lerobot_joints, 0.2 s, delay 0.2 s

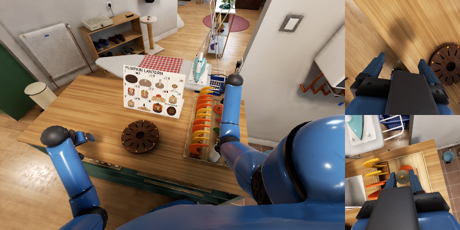R joints 29 30 85 -3 -83 5, 628 -531 1039, 43 -29 -85, -56 -83 0, 36. L joints 12 11 115 0 -104 0, 537 312 1029, 37 8 -93, 21 -98 0, 94. Torso joints 764. Base. Camera 101 -22 1681, 58 -18 -80, -30 -95 0
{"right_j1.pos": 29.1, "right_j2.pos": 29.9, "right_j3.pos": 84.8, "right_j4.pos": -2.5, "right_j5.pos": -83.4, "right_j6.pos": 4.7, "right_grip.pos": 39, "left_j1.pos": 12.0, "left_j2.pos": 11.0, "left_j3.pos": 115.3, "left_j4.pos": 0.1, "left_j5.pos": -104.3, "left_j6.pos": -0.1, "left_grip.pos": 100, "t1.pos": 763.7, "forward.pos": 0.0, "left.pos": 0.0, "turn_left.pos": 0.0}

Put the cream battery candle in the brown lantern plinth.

{"right_j1.pos": 17.4, "right_j2.pos": 24.2, "right_j3.pos": 101.0, "right_j4.pos": -9.1, "right_j5.pos": -94.5, "right_j6.pos": 14.5, "right_grip.pos": 0, "left_j1.pos": 12.0, "left_j2.pos": 11.0, "left_j3.pos": 115.3, "left_j4.pos": 0.1, "left_j5.pos": -104.3, "left_j6.pos": -0.1, "left_grip.pos": 100, "t1.pos": 763.7, "forward.pos": 0.1, "left.pos": 0.1, "turn_left.pos": 0.0}
